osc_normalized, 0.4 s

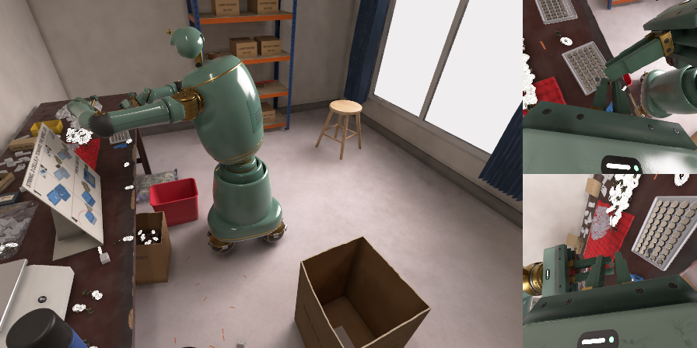R 602 154 841, 71 50 -50, 0 -70 -71, 19. L 602 183 829, 0 -69 -72, -100 0 0, 11. Base. Camera -431 1236 1450, 20 -78 -59, -97 -24 0

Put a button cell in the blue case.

[0.000, -0.342, 0.180, -0.023, -0.013, 0.000, 0.66, -0.023, 0.119, 0.008, 0.116, -0.031, -0.069, 0.84, 0.000, 0.000, 0.000]
